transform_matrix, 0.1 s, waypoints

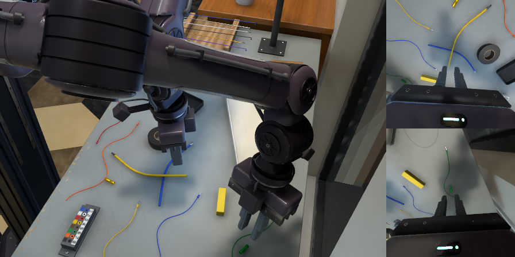R 546 -153 70, -10 -19 -98, 87 -50 1, 19. L 370 -32 77, 8 3 -100, -36 93 0, 18. Base. Camera 545 -538 699, -19 67 -71, 96 27 0
right matrix: 0.491 0.865 -0.100 0.546 0.845 -0.501 -0.188 -0.153 -0.213 0.008 -0.977 0.070; gripper: 0.019
left matrix: -0.930 -0.359 0.077 0.370 -0.358 0.933 0.029 -0.032 -0.082 -0.001 -0.997 0.077; gripper: 0.018
base: 0.000 0.000 0.000

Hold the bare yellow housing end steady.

right matrix: 0.497 0.861 -0.108 0.547 0.842 -0.508 -0.180 -0.153 -0.210 -0.002 -0.978 0.068
left matrix: -0.956 -0.285 0.073 0.364 -0.284 0.959 0.024 -0.037 -0.077 0.002 -0.997 0.071
